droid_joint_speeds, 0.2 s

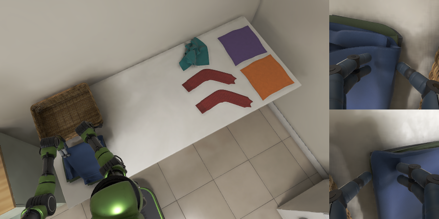R joints -18 23 53 -9 -53 -159, 571 -69 70, -27 0 -96, -96 -1 27, 42, tips 0 -30 146, 12 29 147, -12 29 146. L joints -11 19 58 -6 -54 -167, 569 131 71, -28 0 -96, 96 1 -28, 42, tips 0 30 146, 12 -29 146, -12 -29 147. Torso joints 814. Base. Camera 22 -370 1560, 34 -12 -93, -40 -91 -3

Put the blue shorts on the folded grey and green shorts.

[-0.04, -0.21, 0.38, -0.12, 0.05, 0.08, 0.67, 0.000, 0.000, 0.000, 0.000, 0.000, 0.000, 0.000, 0.000, 0.000, -0.02, -0.19, 0.34, -0.07, 0.09, 0.05, 0.67, 0.000, 0.000, 0.000, 0.000, 0.000, 0.000, 0.000, 0.000, 0.000, 0.000, 0.000, 0.000, 0.00]
